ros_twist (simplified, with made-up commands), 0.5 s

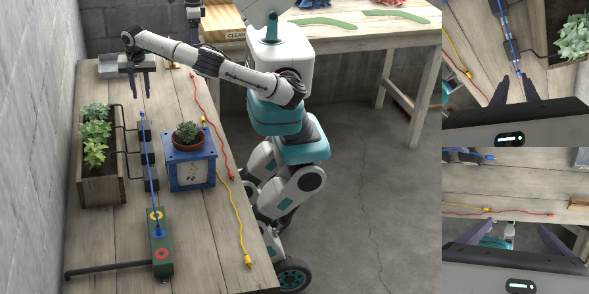R 340 -154 247, 0 0 -100, 0 -100 0, 128. L 549 32 151, -2 -19 -98, 100 -5 -1, 35. Base. Camera 453 1663 1084, -10 -80 -59, -99 12 1

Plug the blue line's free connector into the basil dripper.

right_twist: {linear: {x: 0.000, y: 0.000, z: 0.000}, angular: {x: 0.00, y: 0.00, z: 0.00}}
right_gripper: {position: 0.128}
left_twist: {linear: {x: 0.016, y: -0.057, z: -0.113}, angular: {x: 0.00, y: -0.01, z: 0.22}}
left_gripper: {position: 0.035}
cmd_vel: {linear: {x: 0.000, y: 0.000}, angular: {z: 0.000}}
